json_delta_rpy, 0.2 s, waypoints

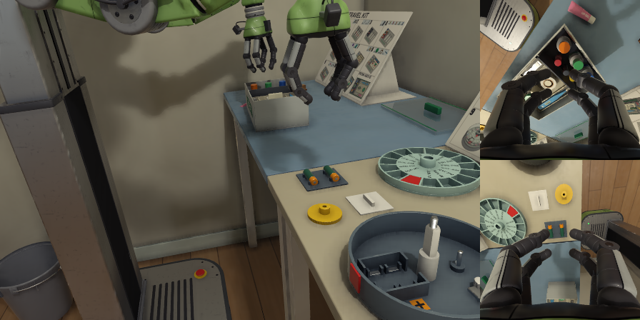R 434 -338 995, 0 0 -100, -100 7 0, 30, tips 19 -23 147, 18 23 147, -18 23 146, -18 -23 147. L 456 224 950, 5 -7 -100, 74 68 -1, 27, tips 19 22 147, 18 -21 146, -18 -21 146, -18 21 147. Base. Camera 229 -894 1147, 10 91 -41, 98 -15 -11

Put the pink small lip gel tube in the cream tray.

{"right": {"position": {"x": 0.1, "y": 0.5, "z": 0.1}, "rotation": {"roll": -0.1, "pitch": 0.3, "yaw": -0.5}, "thumb": {"thumb_x": 0.0, "thumb_y": 0.6, "thumb_z": -0.9}, "index": {"index_x": 0.0, "index_y": 0.8, "index_z": 0.0}, "middle": {"middle_x": 0.0, "middle_y": 0.5, "middle_z": 0.0}, "ring": {"ring_x": 0.0, "ring_y": -1.0, "ring_z": -0.1}}, "left": {"position": {"x": 5.5, "y": 37.1, "z": 0.4}, "rotation": {"roll": 1.0, "pitch": 0.3, "yaw": 15.0}, "thumb": {"thumb_x": 0.0, "thumb_y": 0.1, "thumb_z": 0.0}, "index": {"index_x": 0.0, "index_y": -0.1, "index_z": -0.1}, "middle": {"middle_x": 0.0, "middle_y": -0.1, "middle_z": 0.0}, "ring": {"ring_x": 0.0, "ring_y": 0.1, "ring_z": 0.0}}, "base": {"forward": -0.5, "left": -0.3, "turn_left": 0.0}}
